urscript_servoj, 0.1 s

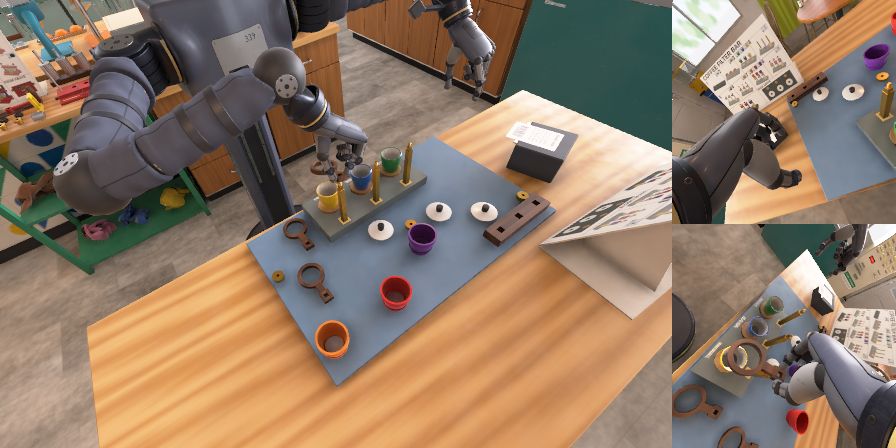R joints 84 29 -73 106 87 -77 -15, 481 -15 181, 15 -18 -97, 5 98 -17, 8, tips 15 30 124, 15 62 125, 6 45 63, -10 43 56, -22 42 51. L joints 76 85 -64 124 72 -71 41, 470 361 195, 0 0 -100, -100 0 0, 41, tips 15 -8 124, 15 -85 126, 7 -44 74, -10 -41 66, -21 -39 59. Torso joints 697. Base. Camera 860 -269 589, -54 32 -78, 61 78 -10
servoj([1.4659, 0.5089, -1.2740, 1.8437, 1.5119, -1.3373, -0.2685]) # right
rq_move(232) # right
set_thumb([0.015, 0.030, 0.124]) # right
set_index([0.015, 0.062, 0.125]) # right
set_middle([0.006, 0.045, 0.063]) # right
set_ring([-0.010, 0.043, 0.056]) # right
set_little([-0.022, 0.042, 0.051]) # right
servoj([1.3214, 1.4874, -1.1222, 2.1670, 1.2540, -1.2466, 0.7176]) # left
rq_move(145) # left
set_thumb([0.015, -0.008, 0.124]) # left
set_index([0.015, -0.085, 0.126]) # left
set_middle([0.007, -0.044, 0.074]) # left
set_ring([-0.010, -0.041, 0.066]) # left
set_little([-0.021, -0.039, 0.059]) # left
set_torso([0.697])
set_base([0.000, 0.000, 0.0000])

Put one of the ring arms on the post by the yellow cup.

servoj([1.4565, 0.5109, -1.2788, 1.8456, 1.5033, -1.3305, -0.2699]) # right
rq_move(255) # right
set_thumb([0.016, 0.043, 0.120]) # right
set_index([0.017, 0.049, 0.121]) # right
set_ring([-0.010, 0.044, 0.056]) # right
set_little([-0.021, 0.042, 0.051]) # right
rq_move(146) # left
set_thumb([0.015, -0.009, 0.124]) # left
set_middle([0.007, -0.044, 0.073]) # left
set_ring([-0.010, -0.041, 0.065]) # left
set_base([0.000, 0.000, 0.0002])
